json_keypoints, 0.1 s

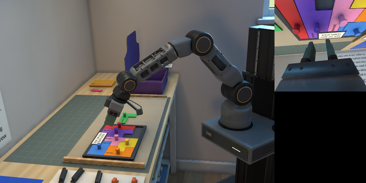R 630 -167 903, 38 -23 -90, 52 85 0, 33. Base. Camera 1067 900 1451, -45 -82 -35, -87 49 -6
{"arm": {"points": [585.1, -139.4, 1010.6, 616.6, -189.5, 902.9, 644.4, -144.4, 903.1]}, "base": [0.0, 0.0, 0.000]}

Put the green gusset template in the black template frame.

{"arm": {"points": [577.5, -145.5, 1011.2, 599.1, -199.8, 903.0, 634.0, -159.9, 902.9]}}
